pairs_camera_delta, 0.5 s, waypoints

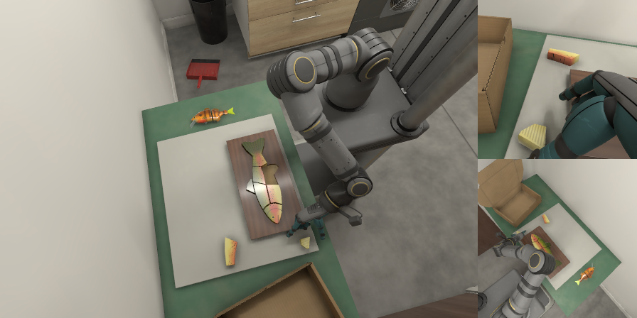R 192 222 746, 1 86 50, -100 -4 8, 58, tips 14 -9 104, 12 87 105, 5 36 62. Base. Camera 838, -7 -39 -92

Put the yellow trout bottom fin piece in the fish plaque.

position x=+1 y=+8 z=+5 grip=-10 thumb thumb_x=+0 thumb_y=+9 thumb_z=+1 index index_x=+0 index_y=-10 index_z=+0 middle middle_x=+0 middle_y=+0 middle_z=+0
